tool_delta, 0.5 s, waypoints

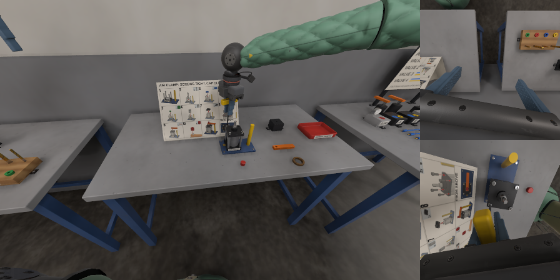R 83 307 558, 0 100 0, 50 0 -86, 17. L -598 55 466, 0 100 0, -99 0 10, 110. Base. Camera 503, 0 65 76, 100 0 0

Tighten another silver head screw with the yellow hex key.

R500500494500501529483 L500500500500500500500 B500500500
